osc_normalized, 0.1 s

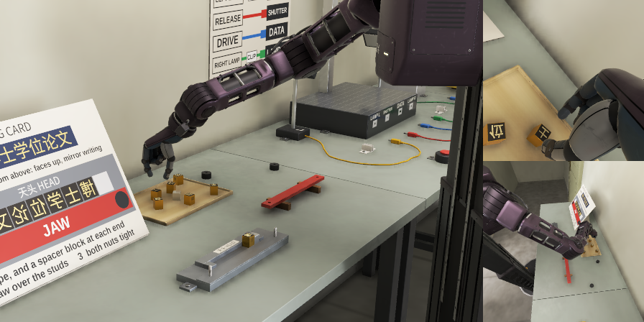R 531 -320 871, 1 1 -100, 90 -43 0, 15, tips 13 19 104, 13 59 106, 5 36 62, -8 34 56, -18 33 50. Base. Camera 489 1350 1448, -8 -95 -31, -100 8 3

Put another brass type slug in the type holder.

[0.007, -0.010, -0.017, 0.000, -0.004, -0.025, 0.61, 0.000, 0.000, 0.000, 0.000, 0.000, 0.000, 0.000, 0.000, 0.000, 0.000, 0.000, 0.000, 0.000, 0.000, 0.000, 0.000, 0.000, 0.000]
